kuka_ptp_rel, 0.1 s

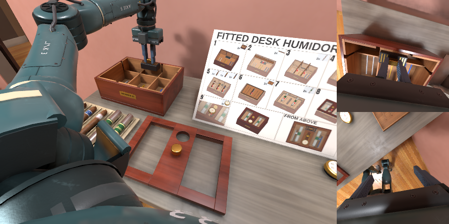R joints -5 121 36 124 -49 93 -133, 299 -280 233, 1 0 -100, 0 -100 0, 110. L joints 118 63 -119 56 -78 94 12, 485 568 123, 0 0 -100, 38 -93 0, 23. Torso joints 266. Base. Head 45 42. Camera 88 59 401, 53 53 -67, 71 -71 0

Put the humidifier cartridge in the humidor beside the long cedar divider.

L: PTP_REL {A1 -1.61, A2 0.44, A3 0.01, A4 0.67, A5 0.08, A6 -1.75, A7 0.26}
L: GRIP(1.0)
